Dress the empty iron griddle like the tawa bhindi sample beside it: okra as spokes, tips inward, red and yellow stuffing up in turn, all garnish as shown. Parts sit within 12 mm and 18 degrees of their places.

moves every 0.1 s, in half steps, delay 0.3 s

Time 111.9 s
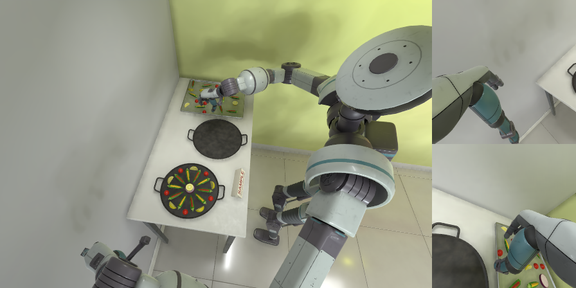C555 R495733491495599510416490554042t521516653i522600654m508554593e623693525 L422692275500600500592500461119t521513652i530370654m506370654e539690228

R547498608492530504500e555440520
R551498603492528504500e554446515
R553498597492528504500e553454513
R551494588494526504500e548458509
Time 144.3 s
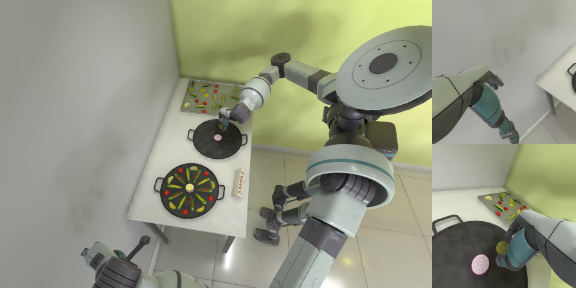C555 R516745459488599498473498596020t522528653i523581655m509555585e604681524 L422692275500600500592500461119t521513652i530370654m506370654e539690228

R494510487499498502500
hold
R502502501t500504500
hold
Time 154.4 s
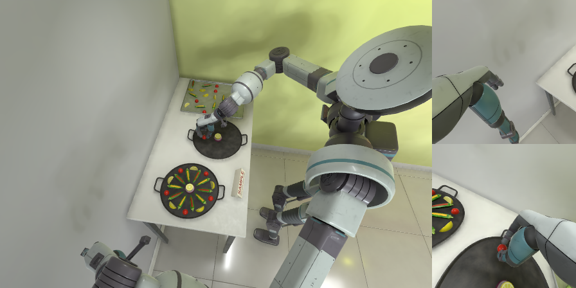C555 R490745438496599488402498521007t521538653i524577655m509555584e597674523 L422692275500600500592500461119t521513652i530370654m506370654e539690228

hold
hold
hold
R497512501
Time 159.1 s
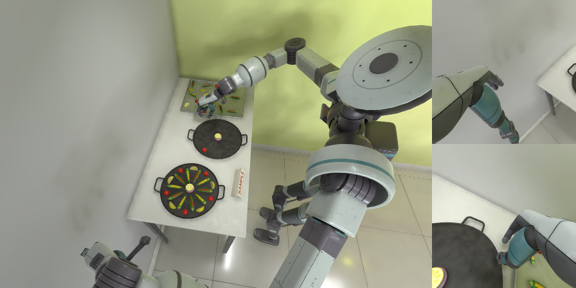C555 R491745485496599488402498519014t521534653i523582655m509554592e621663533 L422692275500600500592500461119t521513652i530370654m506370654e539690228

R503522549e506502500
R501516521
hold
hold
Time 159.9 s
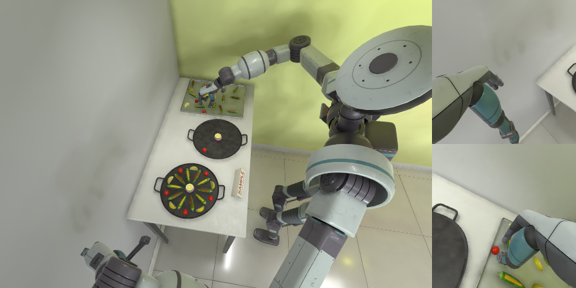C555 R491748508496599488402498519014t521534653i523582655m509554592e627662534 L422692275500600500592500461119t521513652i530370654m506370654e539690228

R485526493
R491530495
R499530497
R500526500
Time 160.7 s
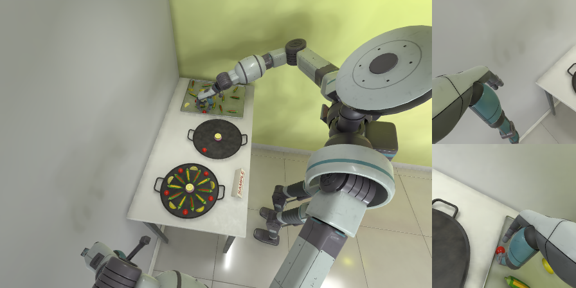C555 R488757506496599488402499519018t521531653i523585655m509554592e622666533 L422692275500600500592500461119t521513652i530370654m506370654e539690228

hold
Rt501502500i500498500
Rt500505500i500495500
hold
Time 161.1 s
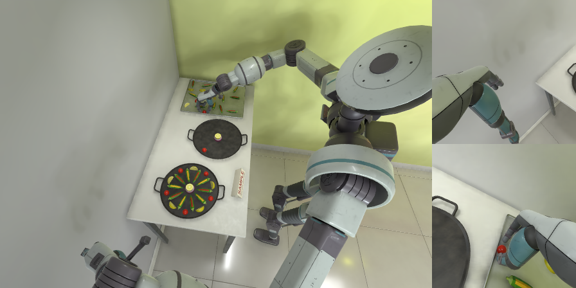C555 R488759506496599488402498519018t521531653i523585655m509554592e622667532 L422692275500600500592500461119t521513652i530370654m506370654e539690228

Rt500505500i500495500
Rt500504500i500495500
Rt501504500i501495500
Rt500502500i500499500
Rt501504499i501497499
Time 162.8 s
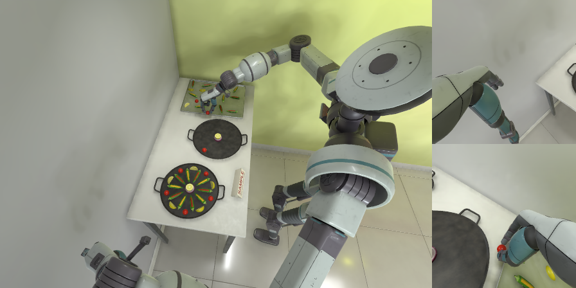C555 R496745489497599489400498504007t521538653i524576655m509554584e627661534 L422692275500600500592500461119t521513652i530370654m506370654e539690228

R537502413498462499500e488494498
R536500415498462499500
R534498414498462499500
R537502413498462499500
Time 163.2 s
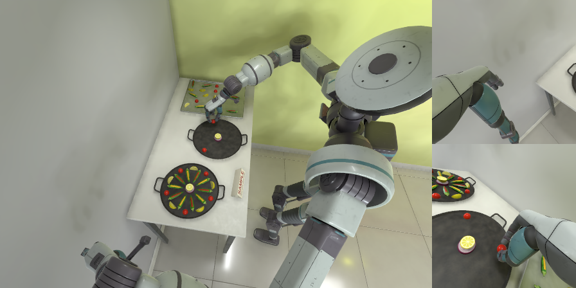C555 R504745470501599489403498477007t521538653i524576655m509554584e627661534 L422692275500600500592500461119t521513652i530370654m506370654e539690228

R538502409498462499500
R539500405499462497500e465502493
R540502402499464497500e456502492
R540502404500468500500e457506490
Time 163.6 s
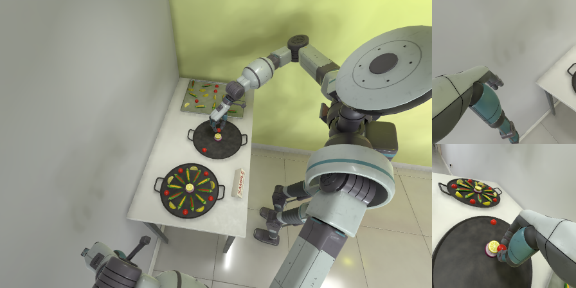C555 R512745453504599489412498452007t521538653i524576655m509554584e624661534 L422692275500600500592500461119t521513652i530370654m506370654e539690228

R540510410498474499500e459514489
R529514431498482499500
R520526452499488497500
R510520476
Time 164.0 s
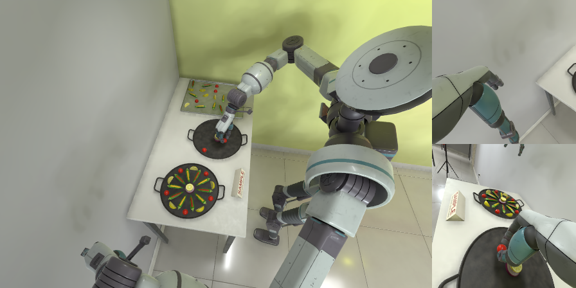C555 R521746433507599491427499431007t521538653i524576655m509554584e616662532 L422692275500600500592500461119t521513652i530370654m506370654e539690228

hold
hold
hold
R499512502
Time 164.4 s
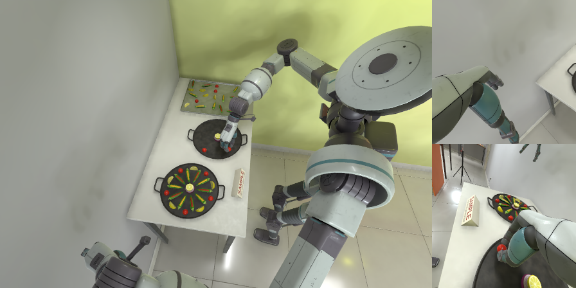C555 R526749422509599491434499424007t521538653i524576655m509554584e610665530 L422692275500600500592500461119t521513652i530370654m506370654e539690228

R499524504
R499532502
R499532502
R500528500499500502500
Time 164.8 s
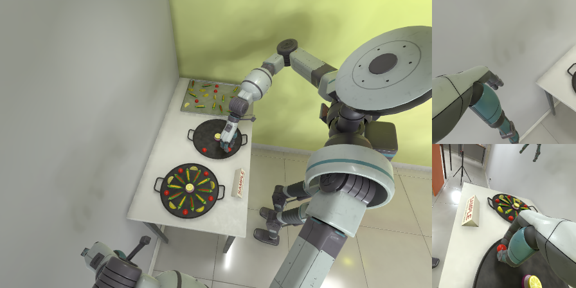C555 R526750422508599491434499425007t521538653i524576655m509554584e610665530 L422692275500600500592500461119t521513652i530370654m506370654e539690228

R500522500
R500516500
R500510500
R500506500
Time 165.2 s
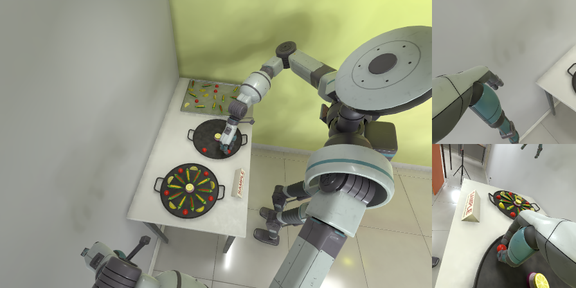C555 R526756423508599491434498425007t521538653i524576655m509554584e610669529 L422692275500600500592500461119t521513652i530370654m506370654e539690228

hold
hold
R500500500
hold
hold
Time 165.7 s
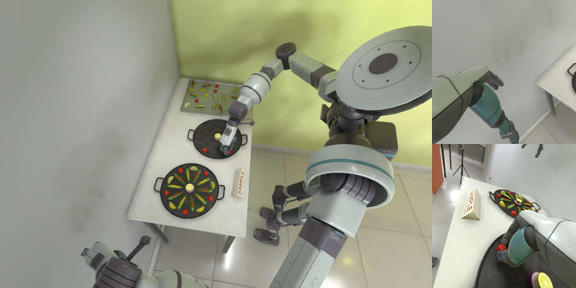C555 R526759423508599491434498425007t521538653i524576655m509554584e610670529 L422692275500600500592500461119t521513652i530370654m506370654e539690228

hold
Rt501503499i500497499m500500499
Rt500501500i500499500m500500499
Rt500499500i500501500m500500501
Rm500500501
Rt500499500i500501500
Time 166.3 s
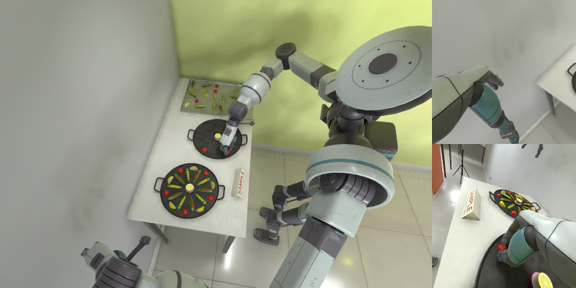C555 R526758423508599491434498425007t521538653i524576655m509554584e610670529 L422692275500600500592500461119t521513652i530370654m506370654e539690228

Rt500499500i500501500
Rt500495500i499505500
Rt500495500
Rt501495500i500503500
hold
R500496500t500497500
R500482500t500498500
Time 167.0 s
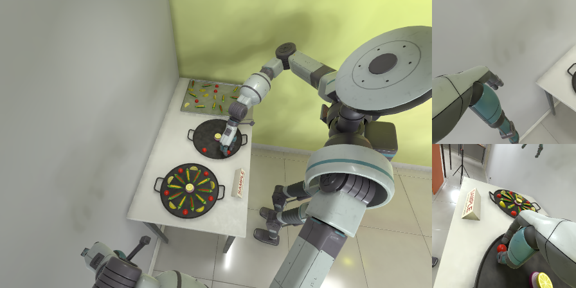C555 R526758423508599491434498425014t521533653i523581655m509554584e610670529 L422692275500600500592500461119t521513652i530370654m506370654e539690228

R498462506t500501500m500500502
R497444522500504500500t500504500m500500505
R495442547500508500500m500500506
R493458580500514500500t500503500m500499504e555464518
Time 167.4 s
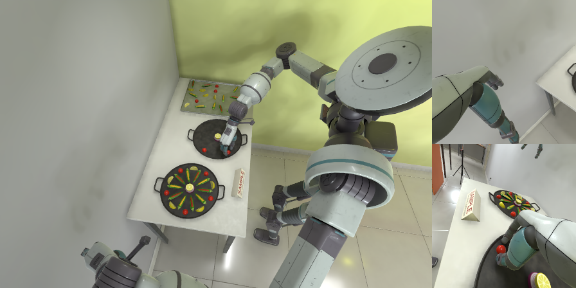C555 R526756423508599491434498425018t521530653i524582655m509554585e610669529 L422692275500600500592500461119t521513652i530370654m506370654e539690228

R491478604500520500500m499500503
R490494615501524498500
R490500615501528498500m500501502
R488500614500530500500e564484510
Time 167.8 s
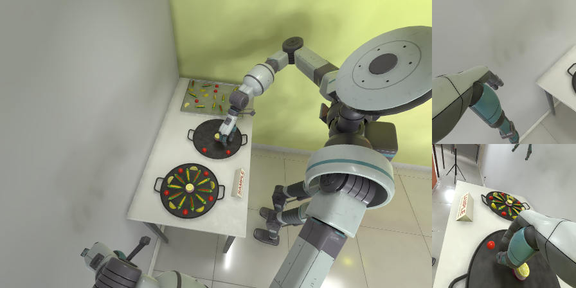C555 R524746435507599490429498430014t522534653i524582655m509554591e617663532 L422692275500600500592500461119t521513652i530370654m506370654e539690228

R488500614500532500500
R488500614500534500500
R490500615502536501500
R490500615502538501500
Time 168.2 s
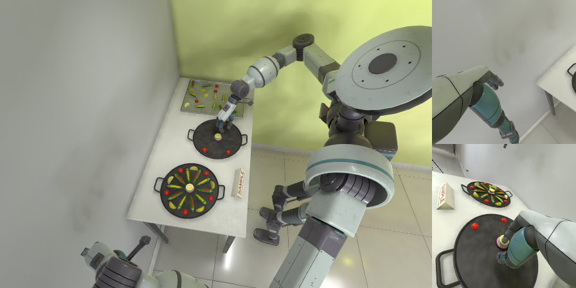C555 R521746458505599489416498445014t522534653i524582655m509554593e632660535 L422692275500600500592500461119t521513652i530370654m506370654e539690228

R488500614502538501500e540490500
R489502612500538500500e532488500
R489500612502538501500e527490500
R491502613502538501500e525496500
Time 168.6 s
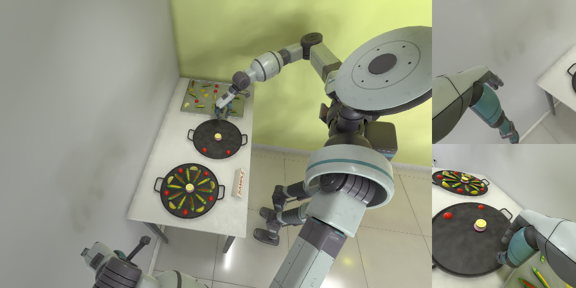C555 R519746482502599487405498469014t522534653i524582655m509555593e643658536 L422692275500600500592500461119t521513652i530370654m506370654e539690228

R489500612502538501500e517496499
R488498614502538501500
R491502613502536501500
R491502613502534501500
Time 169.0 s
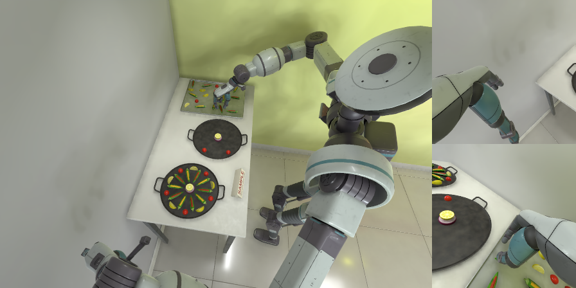C555 R516746505499599487400498496014t522534653i524582655m509555593e649657536 L422692275500600500592500461119t521513652i530370654m506370654e539691228

R488498614502532501500
R489500612501530498500
R488502610503528499500e480498502
R487502605502524501500e479496501
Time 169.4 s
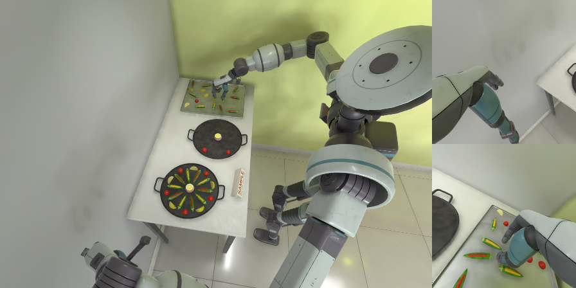C555 R513745529495599488402498521014t522534653i524582655m509555593e651656536 L422692275500600500592500461119t521513652i530370654m506370654e539690228

R488506595502518501500
R491514573502514501500
R496522545
R500514521502504501500
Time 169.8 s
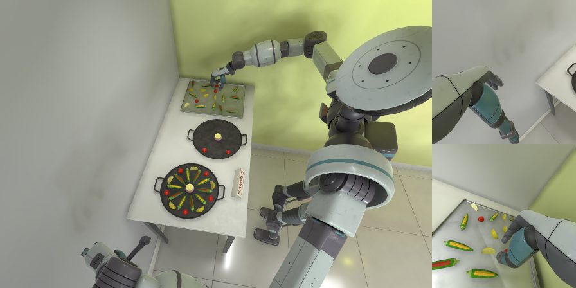C555 R511746552494599489408499539014t522534653i524582655m509555593e647656536 L422692275500600500592500461119t521513652i530370654m506370654e539690228

R498504506
hold
hold
hold
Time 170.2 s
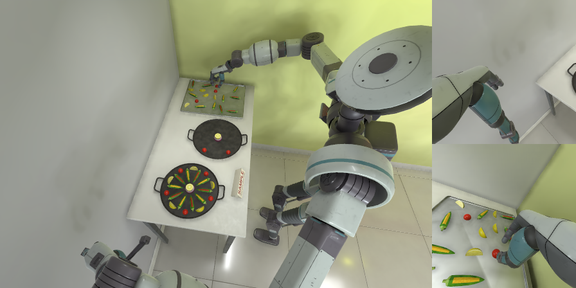C555 R510748560493599489410498544014t522534653i524582655m509555593e644658536 L422692275500600500592500461119t521513652i530370654m506370654e539690228

R496512499
R497524497t500497500i499503500
R497534497
R499536497
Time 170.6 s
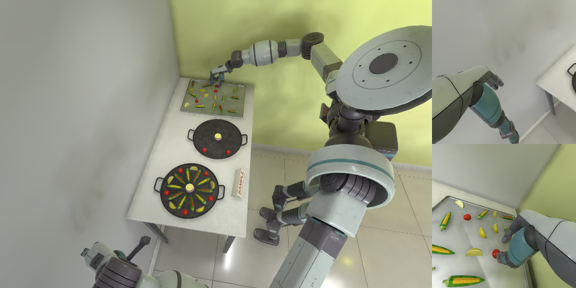C555 R509749560493599490410498544014t522534653i524582655m509555593e644658536 L422692275500600500592500461119t521513652i530370654m506370654e539690228

R498534499
R500528500
R500520500
R500512500
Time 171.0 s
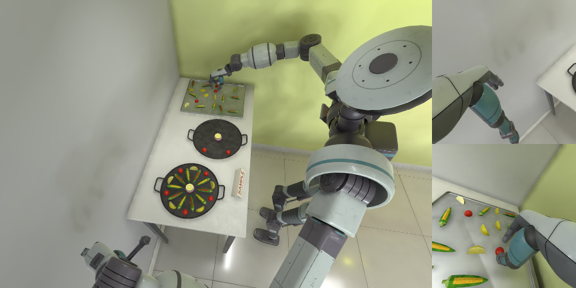C555 R509755559493599490410498544018t521531653i523585655m509555593e642660536 L422692275500600500592500461119t521513652i530370654m506370654e539690228

R500506500
hold
hold
hold
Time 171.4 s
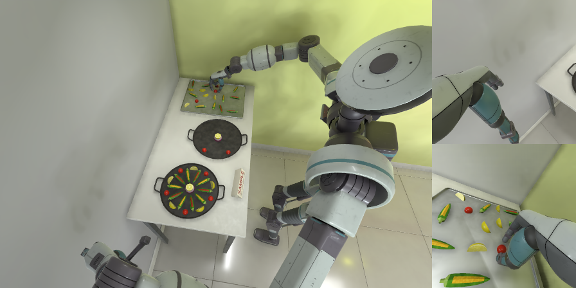C555 R509759560493599490410498544018t522531653i523585655m509555593e641662535 L422692275500600500592500461119t521513652i530370654m506370654e539690228

Rt500503500i500495500
Rt500506500i501492500
Ri501492500
Rt500506500i501492500
Rt500506500i501492500
Rt500503499i500496499
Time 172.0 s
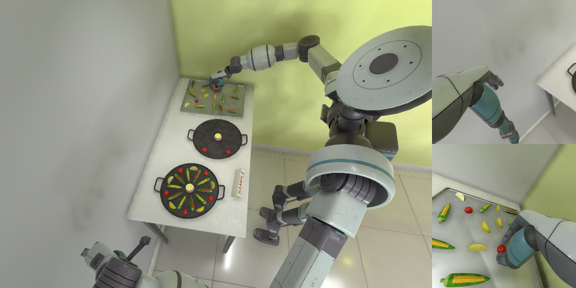C555 R509759559493599490410498544015t521532654i523580656m509555593e641662535 L422692275500600500592500461119t521513652i530370654m506370654e539690228

Rt500506498i501494497m500500497
Rm500499496
R500502500t500508498i501493498m500499496
R500488500m500500496
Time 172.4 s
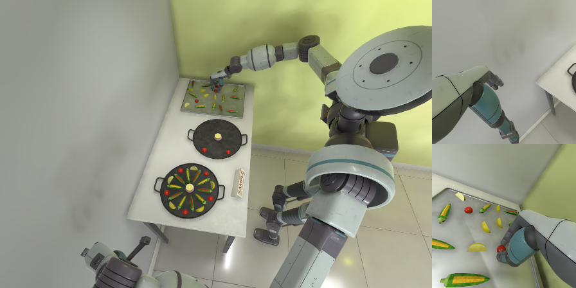C555 R509759559493599490410498544009t521535654i524575656m509555593e641662535 L422692275500600500592500461119t521513652i530370654m506370654e539690228

R499470497m500500496e508482502
R496446486500498500500
R490436467500494500500t501508499m500500497
R481446435500488500500
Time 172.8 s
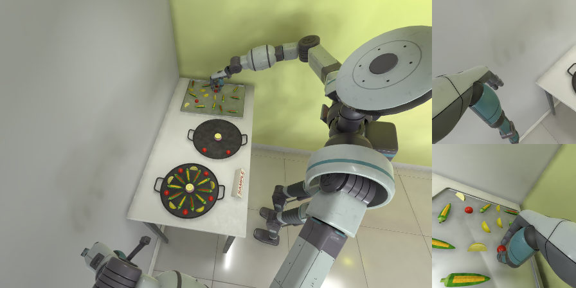C555 R509758559493599490410498544008t521536653i524574655m509554588e641662535 L422692275500600500592500461119t521513652i530370654m506370654e539690228

R473468409500484500500
R467488395501480498500e481496500
R466498392500476500500e473498500
R466500390498472499500e469502498
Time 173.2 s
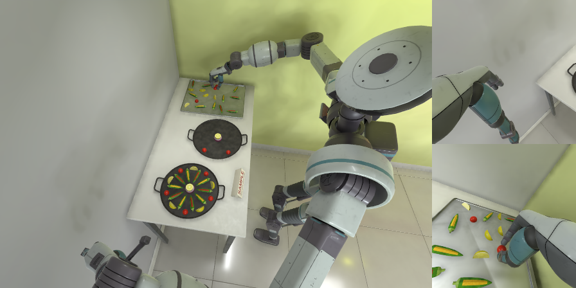C555 R507747553493599490408498540008t521536654i524574655m509554584e643657536 L422692275500600500592500461119t521513652i530370654m506370654e539690228

R468502391498470499500e463504498
R468500391498470499500
R468502391498470499500
R468498393500470500500
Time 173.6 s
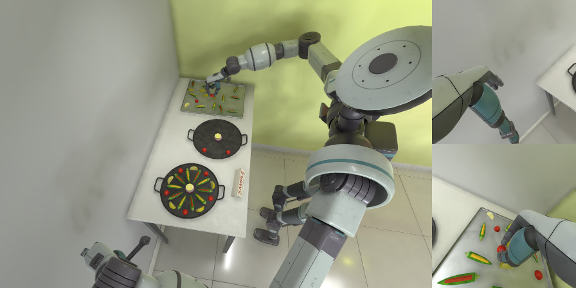C555 R501745530495599489403498525008t521536654i524574655m509554584e638657536 L422692275500600500592500461119t521513652i530370654m506370654e539690228

R468500393500468500500e447504493
R468502393498470499500e444502492
R466500390498470499500e440506489
R466500390498472499500e439508487
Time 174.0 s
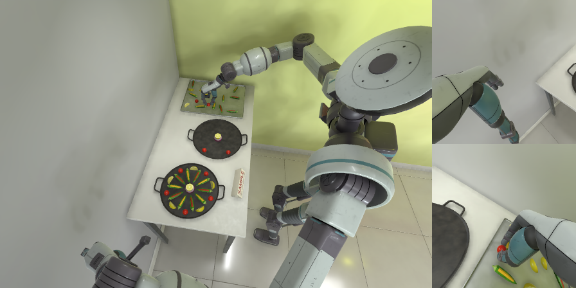C555 R495745507498599489400498503008t521536654i524574655m509554584e630659535 L422692275500600500592500461119t521513652i530370654m506370654e539690228

R468500393500474500500e438508484
R471504396500478500500e438510484
R472508405499482502500t502507498e440512483
R478518426497488501500e453514483
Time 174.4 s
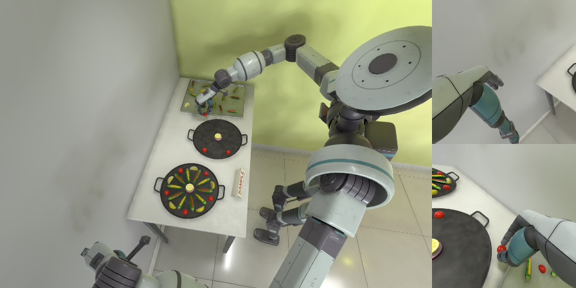C555 R488745485501599488402499482008t521536654i524574655m509554584e617660532 L422692275500600500592500461119t521513652i530370654m506370654e539690228

R484522451498492499500
R493518475
hold
hold
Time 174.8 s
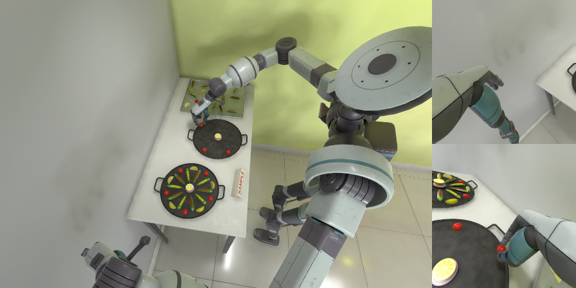C555 R483747465502599488405498469008t522536653i524574655m509554584e605662529 L422692275500600500592500461119t521513652i530370654m506370654e539690228

hold
R499512502
R497524501
R496530501
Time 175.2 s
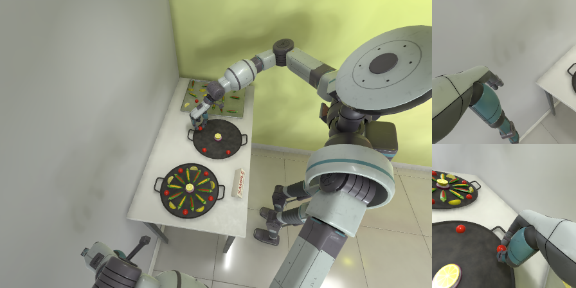C555 R482749462503599488406499467008t522536653i524574655m509554584e603663527 L422692275500600500592500461119t521513652i530370654m506370654e539690228

R497528501
R499526502
R500524500
R500516500
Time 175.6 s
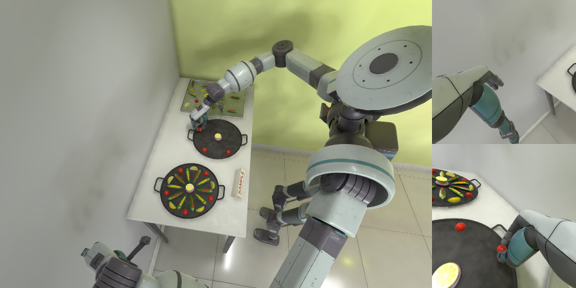C555 R482753462503599488406499467008t522536653i524574655m509554584e602666527 L422692275500600500592500461119t521513652i530370654m506370654e539690228

R500510500
R500506500
hold
R501502498
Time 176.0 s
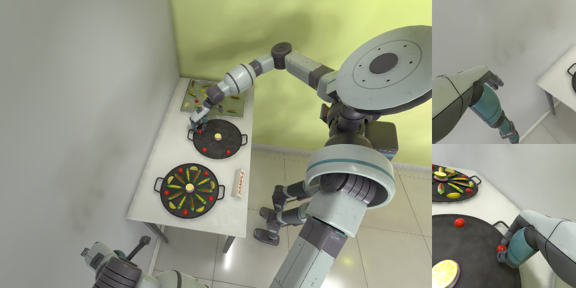C555 R482758462503599488406499467008t522536653i524574655m509554584e601668526 L422692275500600500592500461119t521513652i530370654m506370654e539690228

hold
Rt501505499i501495499
Rt500502500i500498500
Rt500499500i500501500
